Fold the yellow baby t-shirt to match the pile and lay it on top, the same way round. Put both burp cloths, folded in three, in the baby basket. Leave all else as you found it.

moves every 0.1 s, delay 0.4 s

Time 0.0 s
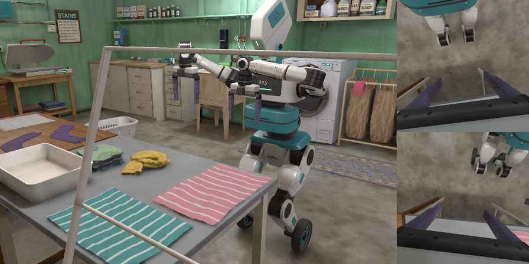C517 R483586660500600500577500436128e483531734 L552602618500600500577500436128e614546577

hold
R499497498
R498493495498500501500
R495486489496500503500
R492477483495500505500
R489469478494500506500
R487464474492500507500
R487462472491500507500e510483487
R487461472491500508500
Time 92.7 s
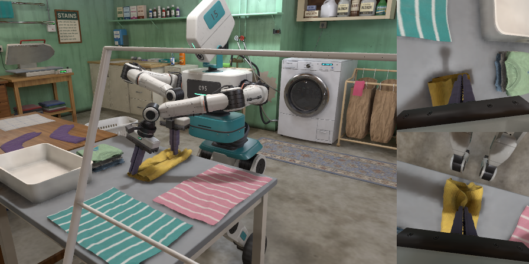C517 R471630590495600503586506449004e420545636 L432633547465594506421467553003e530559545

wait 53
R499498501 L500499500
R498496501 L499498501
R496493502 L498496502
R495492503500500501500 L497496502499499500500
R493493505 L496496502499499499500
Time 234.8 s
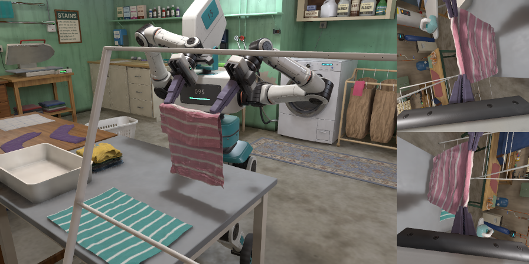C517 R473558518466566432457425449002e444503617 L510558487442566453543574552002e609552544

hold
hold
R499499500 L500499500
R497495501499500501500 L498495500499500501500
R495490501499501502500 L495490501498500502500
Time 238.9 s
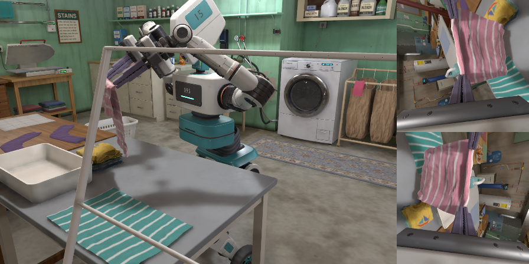C517 R413539554431556454449417477002e441499658 L432540510418555483551583523002e548546512

R491500502500499500500 L494500503500499500500
R483501504500497500500 L488501505500497500500
R476501505500497500500 L482501508500496500500
R470501506501496500500 L477501509500496500500
R467501506501496501500 L475500510500496501500
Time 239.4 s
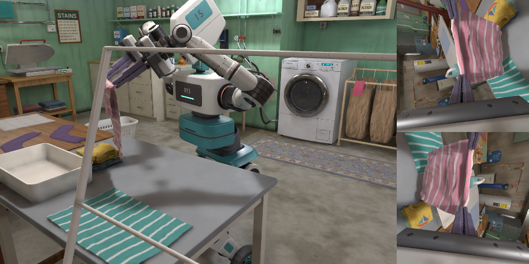C517 R411539555431556454449417477002e440500659 L431540511418555483551583523002e546546512

R466501506501496501500 L475500511501495501500
R466500507500495501500 L475501511501495500500
R465501507500495500500 L474501511500495500500
R465501507501496501500 L474501512500495501500
R465501506501496501500 L474501511500495501500
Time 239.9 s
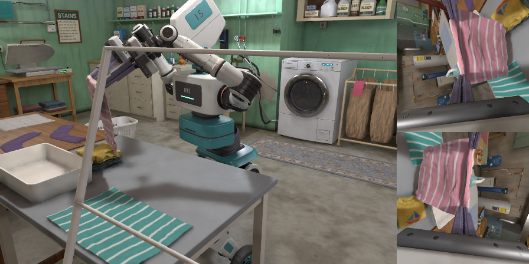C517 R395540557434556449451417472002e429503666 L419540516420555477548583528002e535542514

R466501505500495501500e485511512 L474501511500495501500
R465500506500495500500 L474500512500495500500
R466501507500495500500 L474500511500495500500
R466501506500496501500 L474501511500495501500
R465501505501496501500 L474501512501495501500
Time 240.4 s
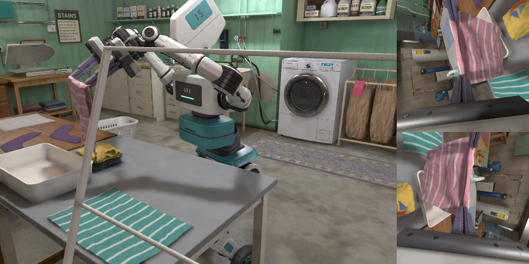C517 R375541560439556444455417467002e418510673 L404541522422555470545583533002e520537519

R465500505501495501500 L473501512501495501500
R465500506500495501500 L473501512500495501500
R466501506500496501500 L473501513500495501500
R467501505500496501500 L474501512500495501500
R469501505500496501500 L476501510500495501500
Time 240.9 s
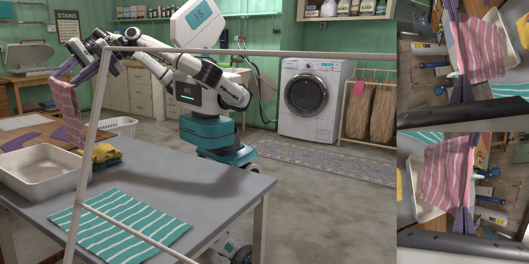C517 R356541563444556439459417461002e410518677 L389541528425555463541583539002e504534529

R473501505500496501500 L479500510500496501500
R482500503 L486500507500497500500
R489499501500499501500 L492500503
L497500501
R499500500
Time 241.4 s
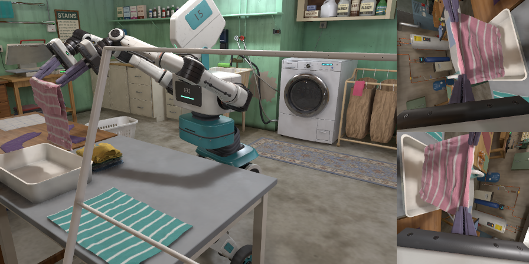C517 R338542566449556434463417458002e404526675 L374542535428554456537583543002e490532542

hold
hold
hold
hold
L500499499
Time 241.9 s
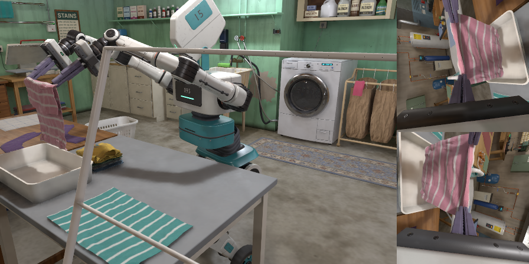C517 R335542566450556434464417458002e403527674 L372542536429554456536583543002e487532545

hold
hold
hold
hold
hold
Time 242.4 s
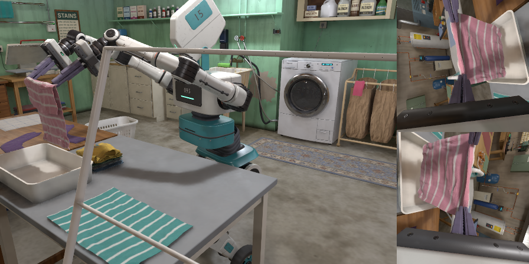C517 R335542566450556434464417458002e403527674 L372542535429554456536583543002e487532545

hold
hold
hold
hold
hold
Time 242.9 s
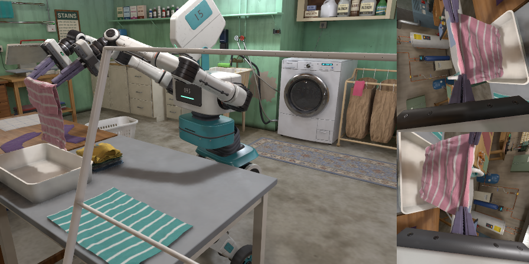C517 R335542566450556434464417458002e403527674 L372542535429554456536583543002e487532545

hold
hold
R500502501501500500500 L501502501
R500505502 L501505502500499500500
R501509503501500499500 L501510502501499500500
R502514504502500499500 L502514504502500499500
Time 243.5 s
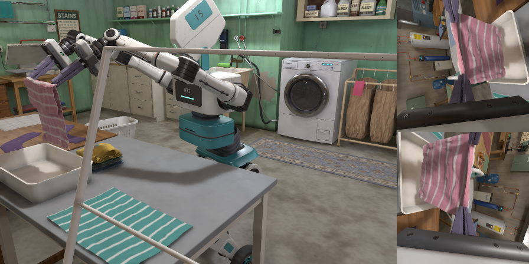C517 R335542566450556434464417458002e403527674 L372542535429554456536583543002e487532545

R502518505502500499500 L503517505502500498500
R503520506502500498500e498501507 L504520506502499498500
R503520506503500498500 L504521506502499498500
R504520506503500498500 L504521505502500498500
R505521506502500498500 L505521505502500498500
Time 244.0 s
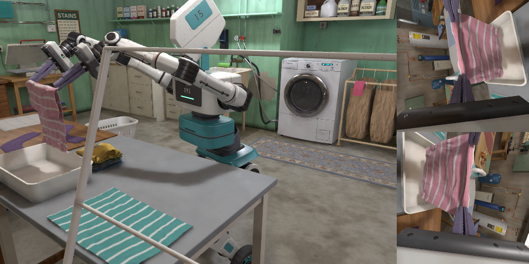C517 R336547568450558435463418455002e402529677 L373547537429556456537582545002e488534543

R505521506502500498500 L505521506
R505520506 L506520506501500499500
R505520506502500499500 L505520505502500498500
R502520503 L502520503
R499520499501500499500 L499520499501500499500
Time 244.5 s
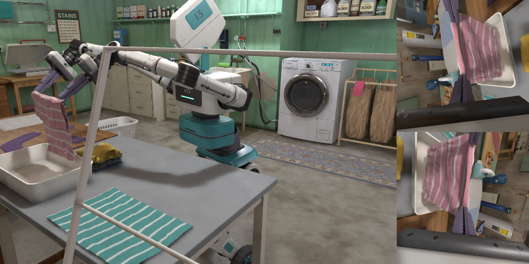C517 R338558571452562438460422452002e401530681 L375558540431559458539579548002e488538540

R495519495 L496519494
R492516492 L493517491
R490514489499500501500 L490513488499499501500
R489511487 L489511487
R488511486499500502500 L488510486498500501500
